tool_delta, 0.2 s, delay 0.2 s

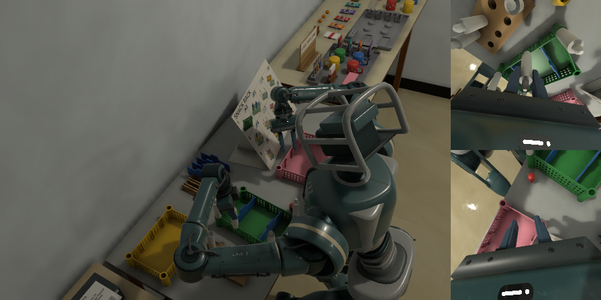R 129 1125 1133, 10 85 -51, -98 1 -19, 34. L -90 1135 850, 21 98 0, -4 1 100, 23. Base. Camera 1291, -7 70 71, 99 10 0

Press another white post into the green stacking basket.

R500500500 L475594493499501496477 B500500500
